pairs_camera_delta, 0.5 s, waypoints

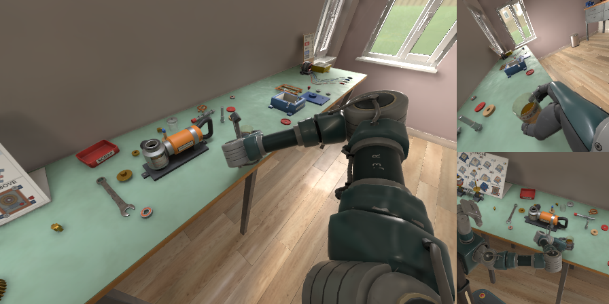R 76 -68 688, -23 -19 95, 97 -17 20, 45, tips 15 16 124, 24 75 125, 6 76 125, -10 41 58, -21 41 53. Base. Head -30 42. Camera 1337, 0 -74 -67

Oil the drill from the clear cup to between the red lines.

position x=-2 y=-35 z=-34 rotation rx=-0.1 ry=-0.5 rz=-0.5 grip=-15 thumb thumb_x=+1 thumb_y=+22 thumb_z=-4 index index_x=-1 index_y=-10 index_z=-2 middle middle_x=+0 middle_y=-11 middle_z=-3 ring ring_x=+0 ring_y=+1 ring_z=-2 little little_x=+0 little_y=+1 little_z=-2 | base forward=+0 left=+0 turn_left=+0.0 | head pan=+0.1 tilt=+0.0
